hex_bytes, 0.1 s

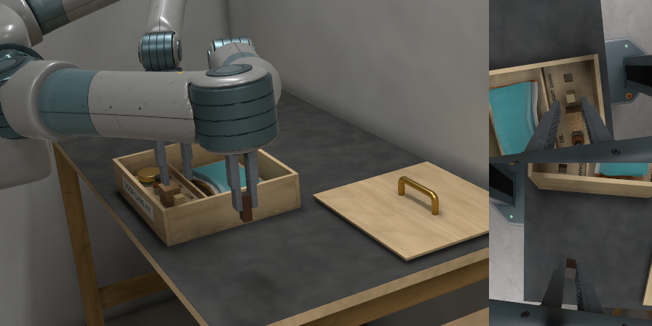R -51 605 1290, -1 100 0, 93 1 37, 17. L -193 635 1502, 0 100 0, -90 0 -43, 38. Base. Camera 741, -3 38 92, 100 9 0

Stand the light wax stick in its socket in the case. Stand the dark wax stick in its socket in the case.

8087F97FF8048037E5E2E7C17DF7AB800800800A32800800800
